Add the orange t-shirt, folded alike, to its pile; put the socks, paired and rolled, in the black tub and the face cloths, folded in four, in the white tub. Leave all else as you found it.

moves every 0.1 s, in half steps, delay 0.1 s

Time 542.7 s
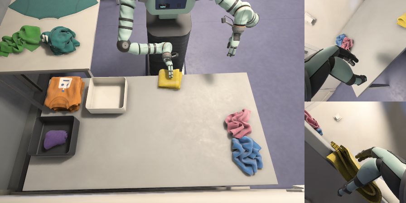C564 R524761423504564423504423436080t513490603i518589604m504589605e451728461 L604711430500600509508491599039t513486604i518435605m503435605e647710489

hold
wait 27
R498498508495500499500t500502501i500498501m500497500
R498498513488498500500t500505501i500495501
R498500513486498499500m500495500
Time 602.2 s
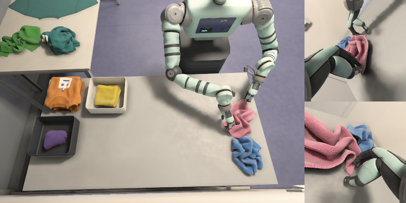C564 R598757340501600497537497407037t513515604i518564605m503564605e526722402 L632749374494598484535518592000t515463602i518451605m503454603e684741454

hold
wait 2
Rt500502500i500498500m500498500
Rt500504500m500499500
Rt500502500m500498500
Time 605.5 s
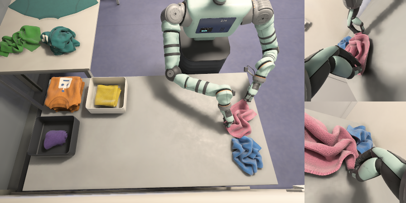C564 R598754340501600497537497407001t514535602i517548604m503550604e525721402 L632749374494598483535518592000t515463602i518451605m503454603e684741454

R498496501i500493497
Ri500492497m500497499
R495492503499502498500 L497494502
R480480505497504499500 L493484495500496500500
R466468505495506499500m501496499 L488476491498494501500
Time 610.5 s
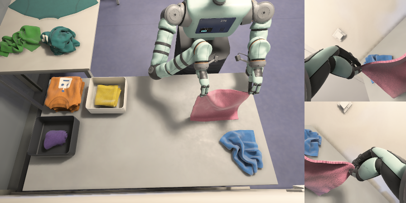C564 R556699358501595468502467405000t514536602i518548604m504549605e501714402 L613699359500595468498532595000t514463602i518451605m503454603e644729410

R497472502491500501500e484476493 L505472501492500498500
R496472500491500501500 L505472501493500500500
R496472500493500500500 L505472501491500501500
R496472500493500500500 L505472501491500501500
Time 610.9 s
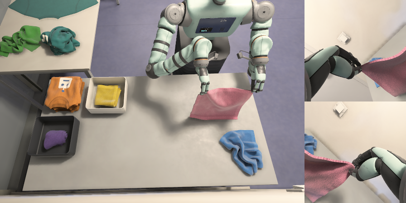C564 R555694357501593462502462407000t514536602i518548604m504550605e498711401 L614694359501593463498537593000t514463602i518451605m503454603e644727408

R497472502491500501500 L505472501493500500500
R497472502491500501500 L505472501493500500500
R494474501493500500500i499491497 L505474501491500501500
R494474501493500500500 L505474501491500501500
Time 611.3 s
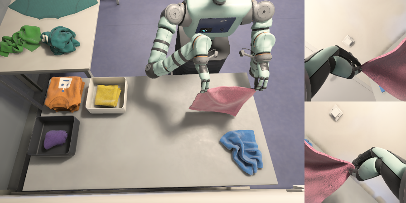C564 R554688357501590456503456410000t514536602i518548604m504550605e498708399 L615688358501590456498544590000t514463602i518451605m503454603e647724405

R497472502491502501500 L505472501493500500500
R497472502491502501500 L505472501493500500500e519480489
R497474502493500500500 L504474502493500500500
R498482501 L502482503
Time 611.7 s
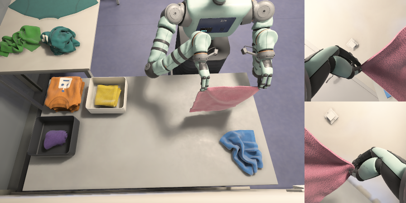C564 R553683356501587451502451413000t513536602i518548605m504550605e497706399 L616683357501587451498549587000t514463602i518451605m503454603e649720403

Rm500496498 L501492502497500499500
hold
hold
L500496504
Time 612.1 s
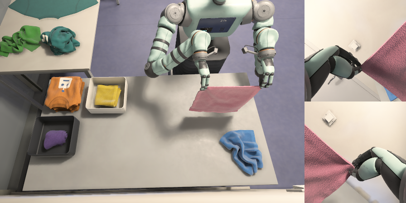C564 R552682356501587450502450413000t513536602i518548605m504549605e497705399 L616682357501586450498550586000t514463602i518451605m503454603e650720403

B498494500
B494484500
B489472501
B485461501
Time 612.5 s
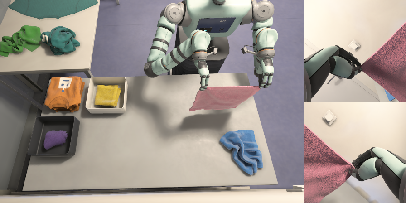C564 R550682357500587451502451413000t513536602i518548605m504549605e491705401 L614682358501587450498550587000t514463602i518451605m503454603e643720405

B482451501
R494496506499500498500 B480445501
B479443501
B479443501
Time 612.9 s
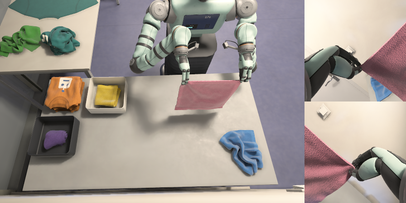C564 R526682365501587450502450413000t513536602i518548605m504549605e468705409 L590682367501586450498550586000t514463602i518451605m503454603e620720414

B480446500
B482451500
B485459501
B489469501
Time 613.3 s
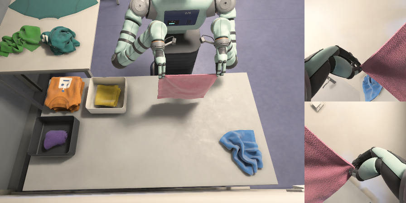C564 R505682373502587450502450413000t513536602i518548605m504549605e450705415 L569682374502586450498550586000t514463602i518451605m503454603e603720420

B493481500
hold
hold
hold
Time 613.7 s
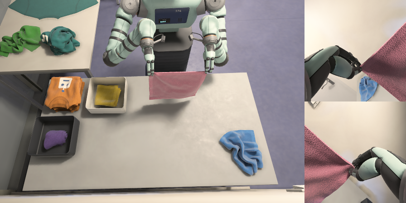C564 R496682376502587450502450413000t513536602i518548605m504549605e442705418 L560682378502586450498550586000t514463602i518451605m503454603e595720424

hold
hold
hold
hold
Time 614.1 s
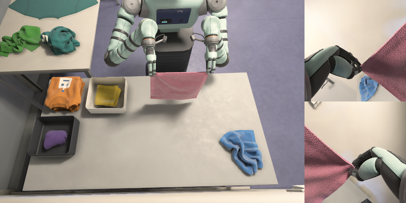C564 R497682375502587450502450413000t513536602i518548605m504549605e441705418 L561682377502587450498550586000t514463602i518451605m503454603e594720423

hold
hold
hold
hold
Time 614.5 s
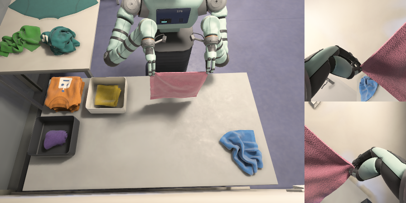C564 R497682375502587450502450413000t513536602i518548605m504549605e441705418 L561682377502587450498550586000t514463602i518451605m503454603e594720423

hold
hold
hold
hold
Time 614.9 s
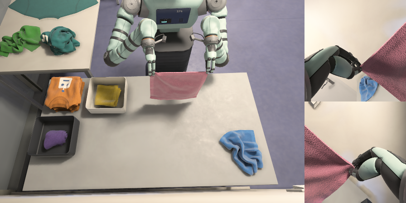C564 R497682376502587450502450413000t513536602i518548605m504549605e441705418 L561682377502587450498550586000t514463602i518451605m503454603e594720423

hold
hold
hold
hold
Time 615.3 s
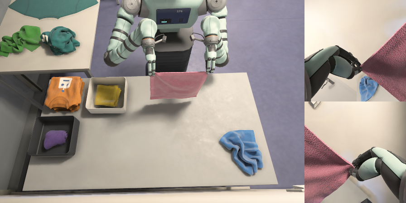C564 R497682376502587450502450413000t513536602i518548605m504549605e441705418 L561682377502587450498550586000t514463602i518451605m503454603e594720423

hold
hold
hold
hold
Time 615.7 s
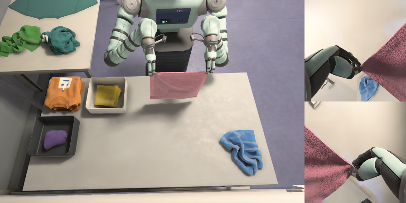C564 R497682376502587450502450413000t513536602i518548605m504549605e441705418 L561682377502587450498550586000t514463602i518451605m503454603e594720423

hold
hold
hold
hold
